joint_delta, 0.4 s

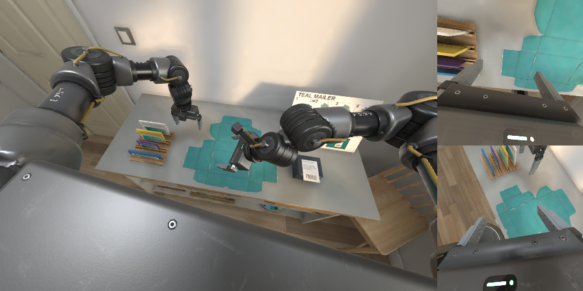R joints 81 14 -97 128 -52 -39 104, 392 63 334, 25 61 -75, 97 -18 18, 110. L joints 80 33 -103 80 -71 -4 136, 561 298 204, 0 0 -100, 0 -100 0, 110. Torso joints 945. Base. Head 16 58. Camera 116 18 826, 50 14 -85, 27 -96 0

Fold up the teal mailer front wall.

R639460407512483639550500 L502501501502498500501500 T498 B500500500
